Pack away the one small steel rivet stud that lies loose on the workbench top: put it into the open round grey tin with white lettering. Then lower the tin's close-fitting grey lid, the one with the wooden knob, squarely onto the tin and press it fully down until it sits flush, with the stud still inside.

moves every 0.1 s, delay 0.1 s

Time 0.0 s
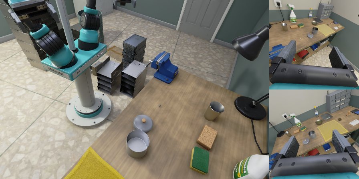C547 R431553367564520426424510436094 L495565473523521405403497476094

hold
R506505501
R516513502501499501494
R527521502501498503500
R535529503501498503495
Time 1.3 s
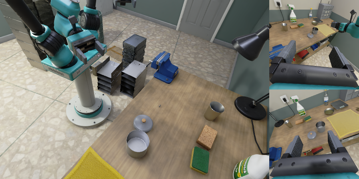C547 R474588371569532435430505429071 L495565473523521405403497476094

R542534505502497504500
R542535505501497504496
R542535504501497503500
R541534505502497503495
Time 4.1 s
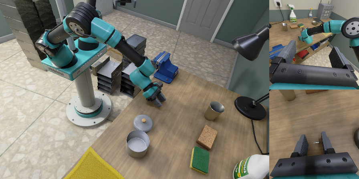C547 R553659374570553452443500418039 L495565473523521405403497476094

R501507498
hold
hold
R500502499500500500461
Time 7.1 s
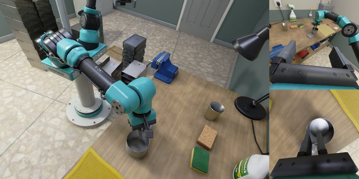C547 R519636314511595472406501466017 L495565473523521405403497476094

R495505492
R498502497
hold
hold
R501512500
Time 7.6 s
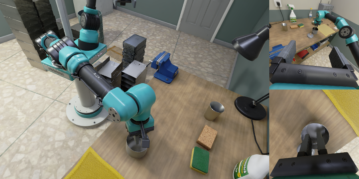C547 R518637312509596474405500468017 L495565473523521405403497476094

R500525501
R500535501
R500534501500500500500
R500531501
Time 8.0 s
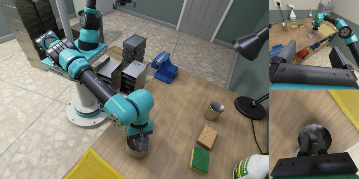C547 R518648312509596474405500468017 L495565473523521405403497476094

R500522500500500500511
R500512500
hold
hold
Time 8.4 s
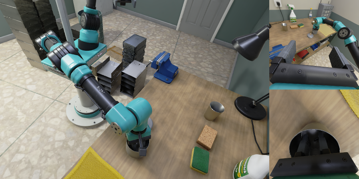C547 R518656312509596474405500468028 L495565473523521405403497476094

hold
hold
hold
R500487500
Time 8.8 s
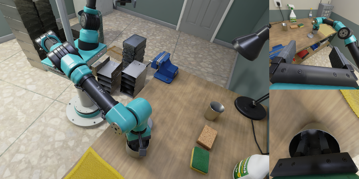C547 R518656312509596474405500468028 L495565473523521405403497476094

R500473500
R501459501
R501455503498500499503
R503460513493498496500
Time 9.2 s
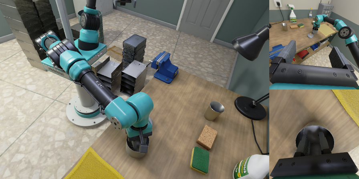C547 R518646312509596474405500468028 L495565472523521405403497476094

R506473523488496495505
R507485529485495493500
R507495531484495492504
R506499532484495492500
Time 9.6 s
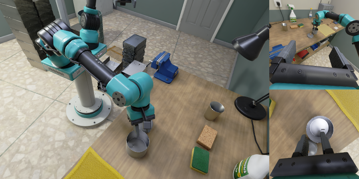C547 R520633321517590459407501464035 L495565473523521405403497476094

R507500532484495493503
R507501531483494493500
R507504529484494493500
R505511526485495493500
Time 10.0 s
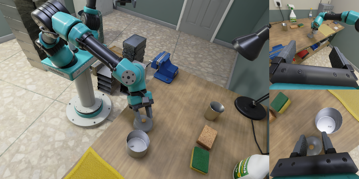C547 R524634336532572438411501455042 L495565473523521405403497476094

R504517523486496493500
R503520514489497494500
R502522506493497495503
R500517501496499498500
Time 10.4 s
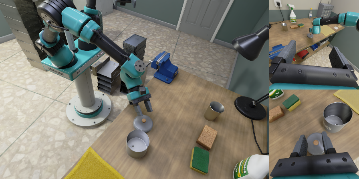C547 R526641344542556429414500449042 L495565473523521405403497476094

hold
hold
R500500500500500500500
R500500500
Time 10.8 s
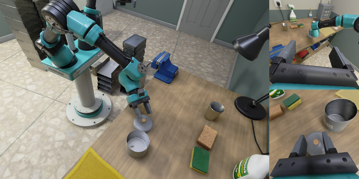C547 R526644344543554427414500449045 L495565473523521405403497476094

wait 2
R502510497
R504519494
R504522493
R504518495
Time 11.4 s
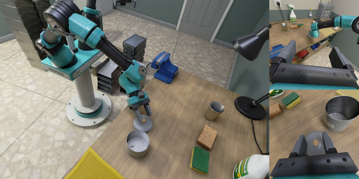C547 R527648343543554428414500449045 L495565472523521405403497476094

R502510497
R501503499
R500500500500500499500
R500500501500500499460
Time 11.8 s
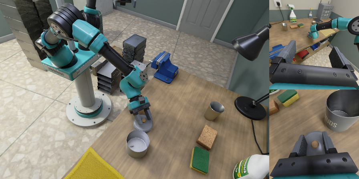C547 R528653341543554427414500449045 L495565473523521405403497476094

R500499500500500500460
R500500500500500500460
R500500500
hold
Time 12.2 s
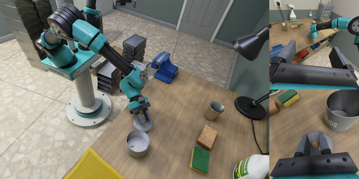C547 R528653341543553427414500449023 L495565473523521405403497476094

hold
hold
hold
R500489499
R500477499
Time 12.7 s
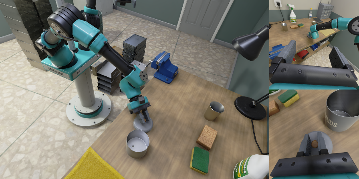C547 R528652341543553427414500449020 L495565472523521405403497476094

R500465499
R499459497
R497456489
R495461479
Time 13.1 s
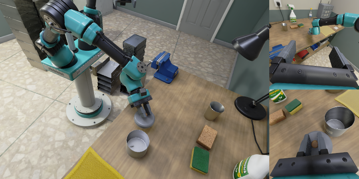C547 R527635339543553427414500449020 L495565473523521405403497476094

R492475468
R490488462
R491498466
R493499476
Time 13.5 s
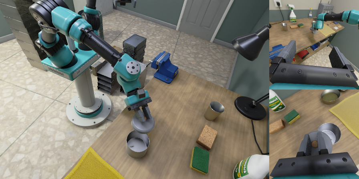C547 R523628326543554428414500449020 L495565473523521405403497476094

R497500488
hold
hold
hold
R497501491
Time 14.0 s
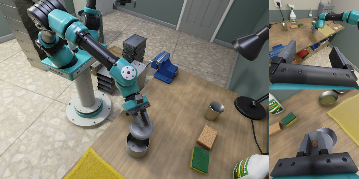C547 R522628322544553428414500449020 L495565473523521405403497476094

R494502481
R493504475
R494505477
R496508484
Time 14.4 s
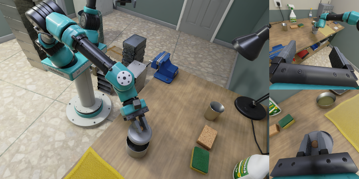C547 R520629316543554428414500449020 L495565473523521405403497476094

R499510494
R500510499
R499510499
R499510500
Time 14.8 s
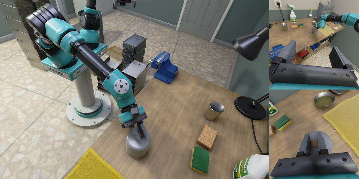C547 R519633311544553428414500449020 L495565473523521405403497476094

R500511500
R500511500
R500511500
R500509500
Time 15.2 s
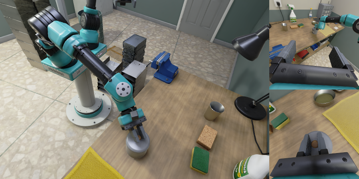C547 R519637311544553427414500449020 L495565473523521405403497476094

R500509500501500501500
hold
hold
R500505500
R500502500501500501516
